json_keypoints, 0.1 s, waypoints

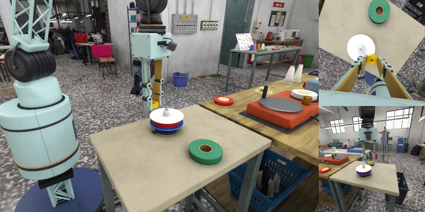R 392 -425 140, -2 -1 -100, -93 -38 2, 40. Camera 71 -983 402, 49 77 -40, 85 -53 0
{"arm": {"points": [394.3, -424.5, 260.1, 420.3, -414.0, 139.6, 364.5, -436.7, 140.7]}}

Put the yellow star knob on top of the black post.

{"arm": {"points": [447.2, -428.7, 267.2, 468.7, -416.4, 147.1, 424.7, -441.2, 147.3]}}
